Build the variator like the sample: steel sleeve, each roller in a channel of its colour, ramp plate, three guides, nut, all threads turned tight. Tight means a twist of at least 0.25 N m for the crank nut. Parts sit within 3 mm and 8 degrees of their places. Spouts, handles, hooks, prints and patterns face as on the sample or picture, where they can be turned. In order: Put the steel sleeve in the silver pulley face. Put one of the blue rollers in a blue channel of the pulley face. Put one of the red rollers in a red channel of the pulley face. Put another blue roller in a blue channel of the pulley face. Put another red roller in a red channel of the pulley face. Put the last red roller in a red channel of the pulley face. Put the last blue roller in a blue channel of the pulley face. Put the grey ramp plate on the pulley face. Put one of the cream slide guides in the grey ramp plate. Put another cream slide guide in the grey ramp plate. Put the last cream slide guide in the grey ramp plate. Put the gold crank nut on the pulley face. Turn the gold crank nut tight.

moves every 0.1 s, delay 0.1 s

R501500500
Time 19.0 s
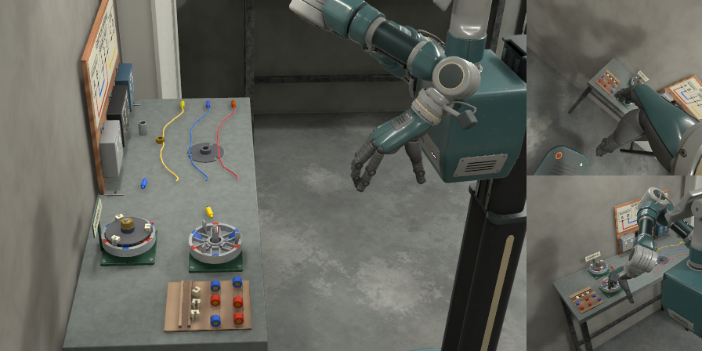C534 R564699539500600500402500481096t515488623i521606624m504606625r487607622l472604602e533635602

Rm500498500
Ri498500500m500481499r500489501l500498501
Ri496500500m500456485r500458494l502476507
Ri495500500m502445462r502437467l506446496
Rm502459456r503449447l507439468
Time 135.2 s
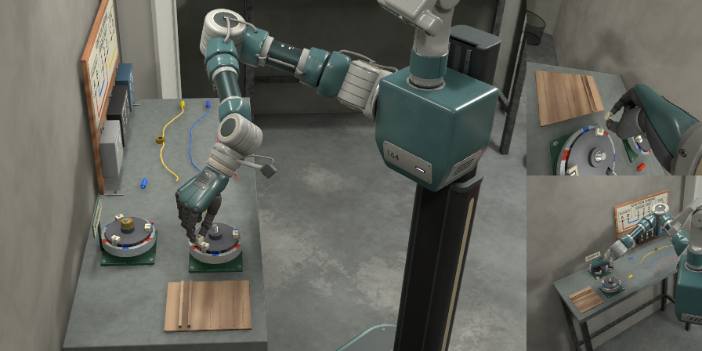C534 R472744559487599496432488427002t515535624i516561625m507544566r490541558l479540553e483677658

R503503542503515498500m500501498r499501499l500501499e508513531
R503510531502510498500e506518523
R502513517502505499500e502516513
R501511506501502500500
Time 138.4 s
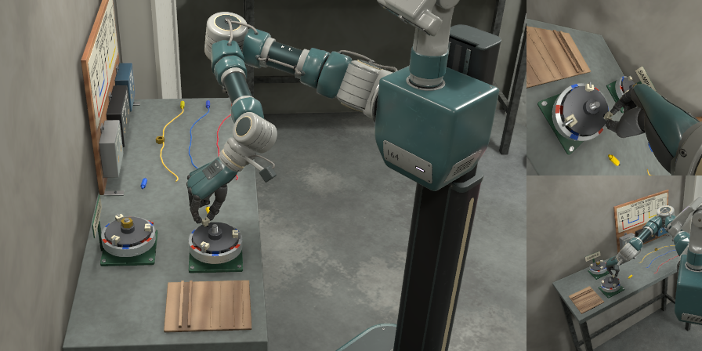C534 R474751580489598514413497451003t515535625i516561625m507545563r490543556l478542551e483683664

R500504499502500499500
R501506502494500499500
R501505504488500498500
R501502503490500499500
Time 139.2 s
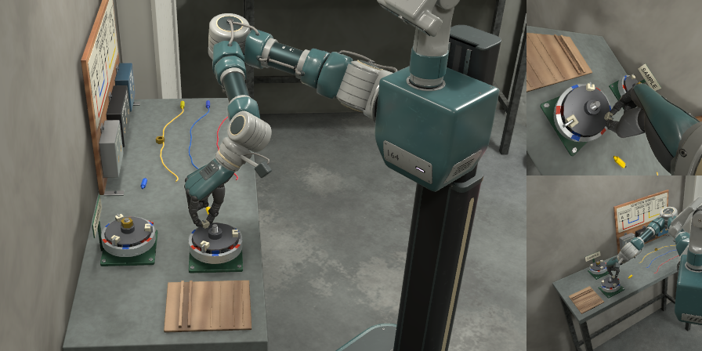C534 R474753580493600505413497451003t515535625i516561625m507545563r490543556l478542551e485686669

Rt501510497i502490497
Rt500504499i500496499
Rt500499500i500501500
Rt500499500
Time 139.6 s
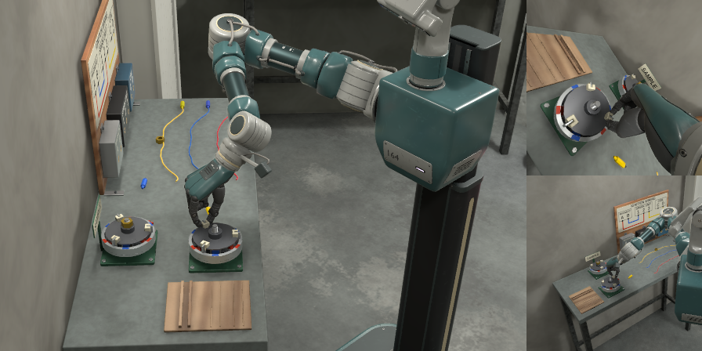C534 R474753580493600505413497451004t515534625i515561626m507545563r490543556l478542551e485686669

Rt500498500i500501500
Rt500497500i500502500
Rt500494500i500504500m500500501r500500501l500500501
Rt500493500m500499505r500498504l501498503
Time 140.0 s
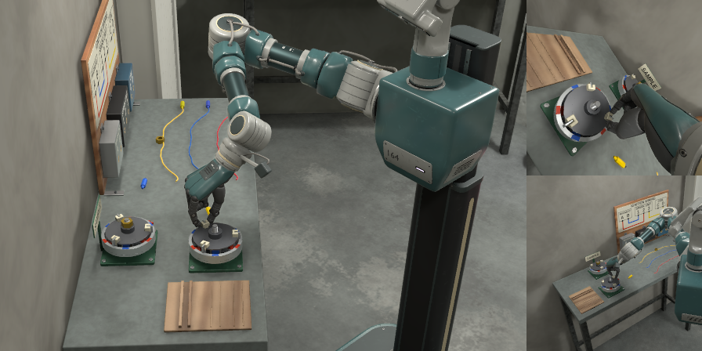C534 R474753580493600505413497451007t515533625i515564626m507545563r490543556l478542551e485686669

Rt500493500i499501500m499499506r500499504l501497504
Rm499500506r500498506l500499503
R502498500t501500500i500499500m500500502l501498503
R502492500t500502500m500500502r500500504l501499503
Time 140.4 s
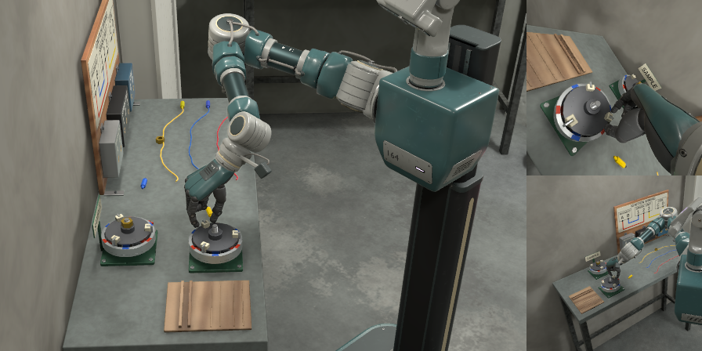C534 R474753580493600505413497451014t515526625i515566626m506544569r490541561l478540555e485686669

R501486502m500500502r500500502
R495486517500501500500r500500502l500500502
R489490536500503500500t500499500i500502500m500500502r500500502
R484497551499507499500t500497500i499503500m500500502
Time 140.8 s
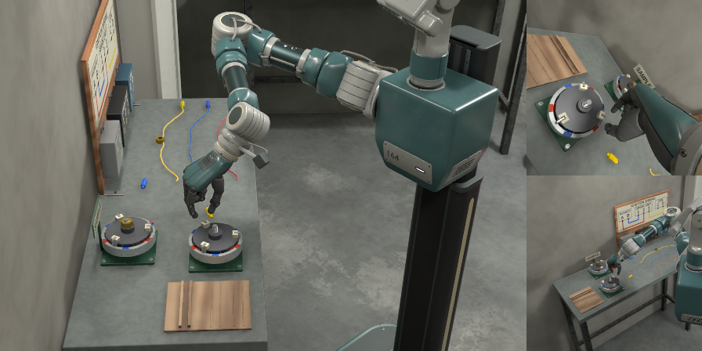C534 R471748587493600505412497453012t515527625i515566626m506544571r490540565l479538558e489688679

R482503556499510499500m500500502l500501501
R482506557500512499500i500502500m500500502
R482507557500513499500m500500502
R482507557499514499500
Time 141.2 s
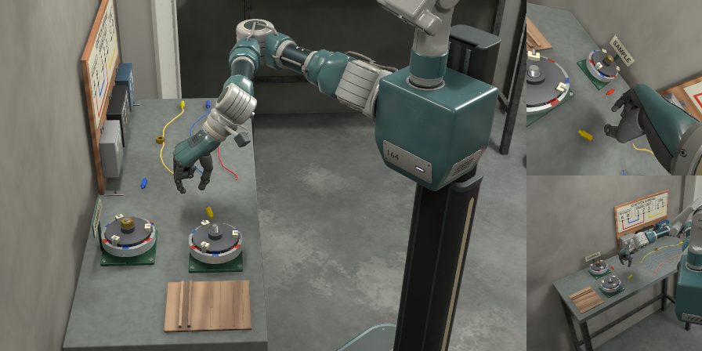C534 R464750609496600504406498466017t515525625i515569626m506544573r490541566l478539559e500698695

R482507558499514500500e542531530
R482507558499514500500e540530523
R482507557499513499500e537526518
R481507557499513499500e534520515
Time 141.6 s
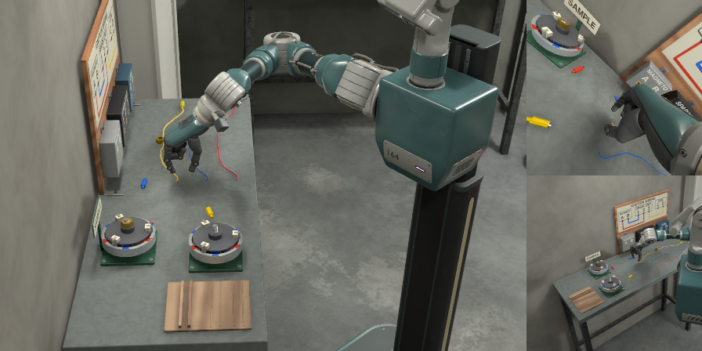C534 R456753634498600503401498486017t515525625i515569626m506544574r490541566l478539559e518712708

R481507558499514500500e530516511
R482506558499514500500e526514508
R482506557499514500500e521510506
R482506556499513500500e516508504
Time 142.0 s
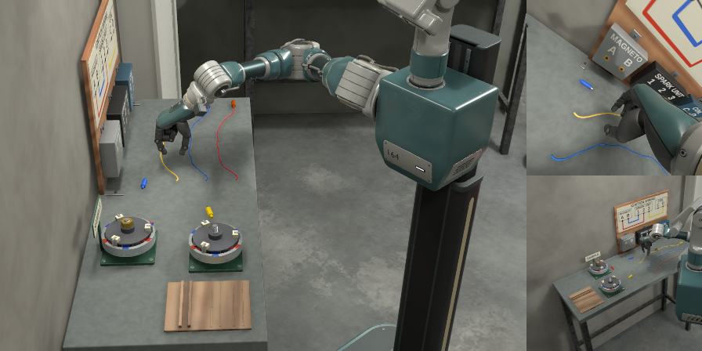C534 R447757659500600501400500506017t515525625i515569626m506544574r490541566l478539559e531719713

R482506555499512500500e511506502
R485506549500509500500e508505501
R487505540500506500500e505503501
R491503527e501501500
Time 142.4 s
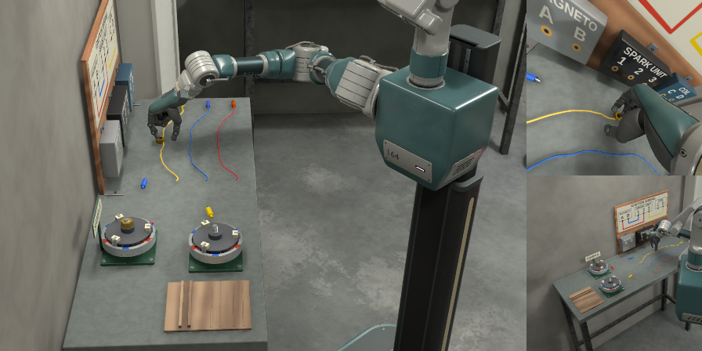C534 R440760682501600499402501522017t515525625i515570626m506544574r490541566l478539559e537722715

R495501516
R498500507
hold
hold
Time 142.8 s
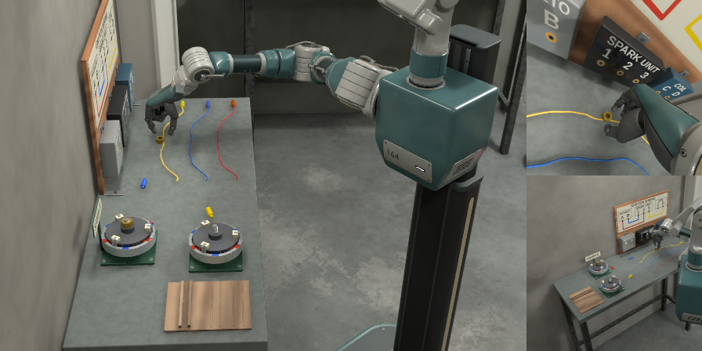C534 R438761688501600499403501523017t515525625i515570626m506544574r490541566l478539559e538722715

R501499499
hold
R498503500
R494508501500499500500
R494512501
R496513501t500503500i499497500
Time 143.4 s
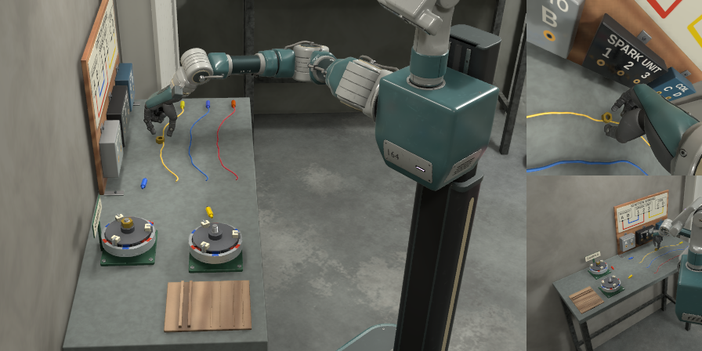C534 R436762689501600500403501523017t515525625i515570626m506544574r490541566l478539559e537722715

R499509500t500506500i500494500e500504499
R501505499i500494500
Rt500505500i500493500
Rt500502500i500493500
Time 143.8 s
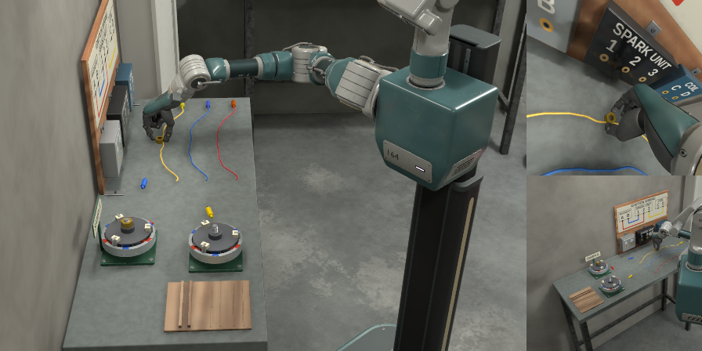C534 R435767689501600499403501522010t515529625i515565626m506544574r490541566l478539559e536723714

Rt501503499i501495499
Rt501510497i502490496m500500498r500500499l501500499
R501500500t502517494i503485494m500500497r500500497l501500497
R501493499t502519494i503483494m500500497
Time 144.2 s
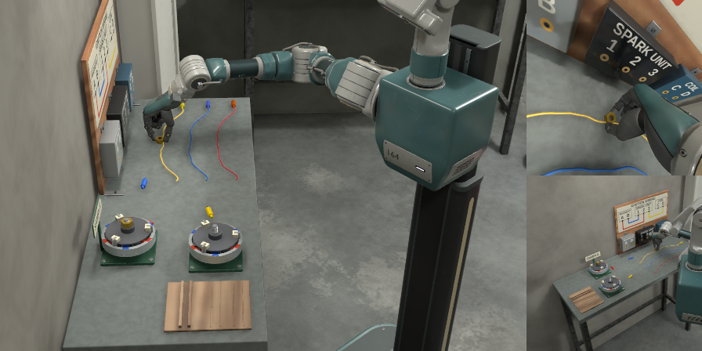C534 R435767689500600500403500522008t515530625i515562626m506544574r490541566l479539559e536723714

R502486496m500500497r500500497l501500497
R508482480500499501500i502483494m500500497r500500497l501500498
R514482462500498500500m500500497l500500498e496498499
R519484449501497500500m500500497r500500497l500500498e491499497
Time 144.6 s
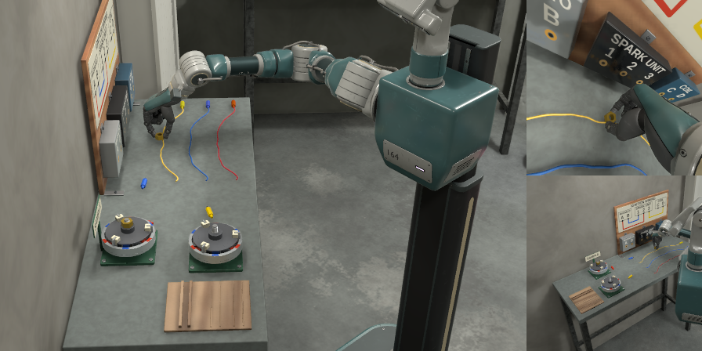C534 R436762686500600499402500522007t515531624i516562626m507544570r490540562l479539556e536721715

R520488444501495500500e488496497
R522490442500494500500m500500497r500501497l500501498e485493496
R522490442500494500500e481491495
R522490442500494499500m500500497r500501498l500501498e475488492
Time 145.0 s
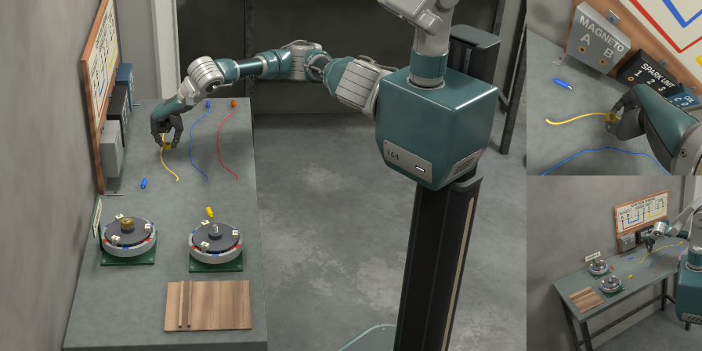C534 R446756660499600500401499514007t515531624i515562625m507544566r490541558l479540553e529719713

R522490442500494499500e472484491
R522490442499494500500m500501498r499501498l500501499e469481487
R522490443500494500500e465477483
R522490442500494499500e461473478
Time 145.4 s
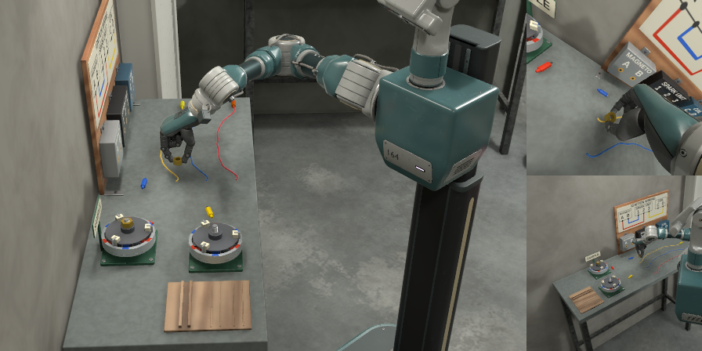C534 R455752635500600500400500505007t515531624i515562625m507545564r490542556l478541551e515710706

R522490442500493499500
R522490442500493500500
R523490442499494500500
R523489442499494500500
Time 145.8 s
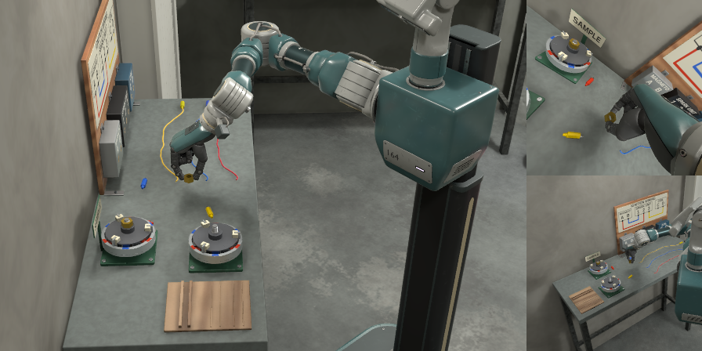C534 R463748613500600501400500497007t515531624i515562625m507545563r490542556l478541551e501699696

R523489442500494500500e468464448
R523489443500494500500e474464444
R522490444500494500500e480469443
R520491450499496500500e486478448
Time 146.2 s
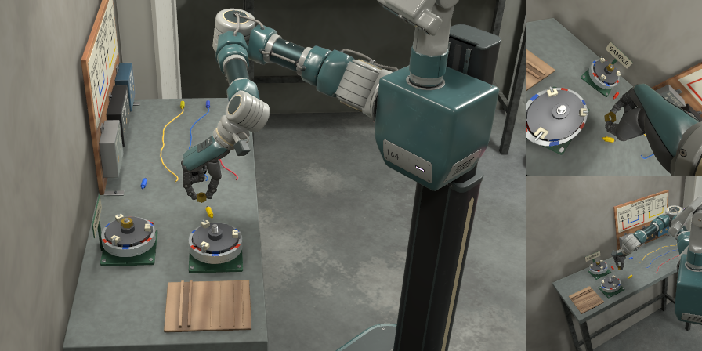C534 R473743585500600501401500487007t515531624i515562625m507545563r490542556l478541551e485679665

R517494459499498500500e491485456
R512501474
R506506488
R503506497
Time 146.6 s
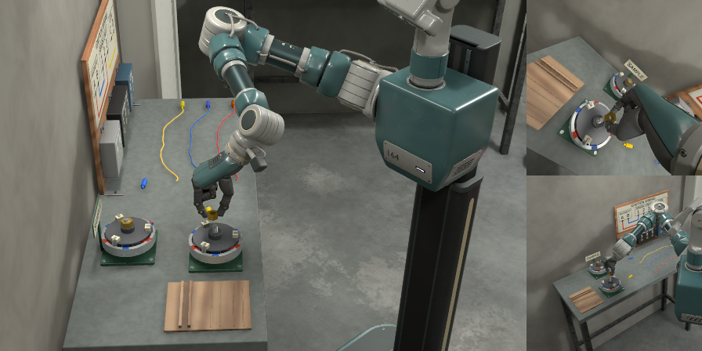C534 R479742571500600501401500485007t515531624i515562625m507545563r490542556l478541551e482675652

hold
R501499500500499500500
hold
hold
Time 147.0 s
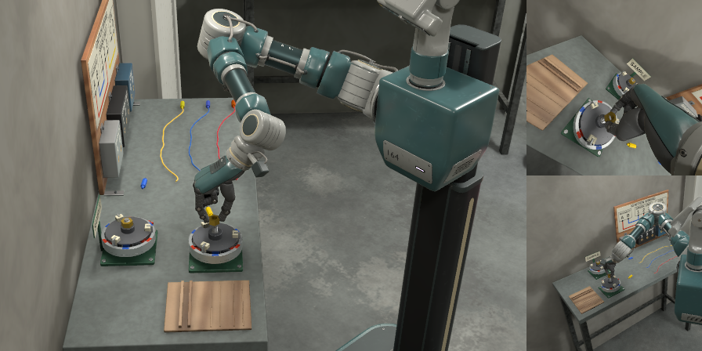C534 R479744570500600500401500484007t515531624i515562625m507545563r490542556l478541551e482676651

R502502500499501499500
R502504500
R501505500500501500500
R501505500
